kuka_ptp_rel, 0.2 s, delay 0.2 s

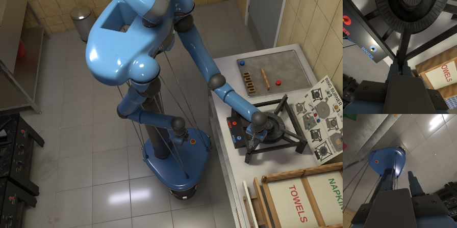R joints 1 -40 140 0 -100 -1, 195 -217 109, 0 0 -100, 0 -100 0, 44. L joints -33 44 57 0 -101 109, 581 -110 179, 0 0 -100, 97 -25 0, 13. Torso joints 811. Base. Camera 633 -944 1716, -30 47 -83, 92 37 -12

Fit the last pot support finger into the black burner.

R: PTP_REL {A1 0.08, A2 -0.02, A3 0.01, A4 0.01, A5 0.02, A6 -0.08}
L: PTP_REL {A1 0.11, A2 0.21, A3 -0.98, A4 0.19, A5 0.45, A6 -0.08}
L: GRIP(0.4)
